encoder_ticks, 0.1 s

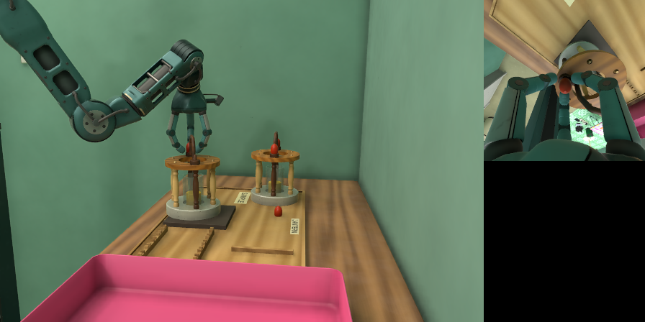R joints -47 24 106 38 -107 132, 321 355 182, 1 0 -100, 41 -91 0, 29, tips 0 -22 151, 19 11 152, -20 12 151. Torso joints 734. Base. Camera 849 -670 387, -34 92 -21, 94 35 1
1509,2325,3250,2479,826,3550,29,0,-22,151,19,11,152,-20,12,151,734,0,0,2048

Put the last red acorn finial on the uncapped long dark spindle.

1510,2324,3251,2480,827,3550,33,0,-25,152,21,13,152,-21,13,151,734,0,0,2048
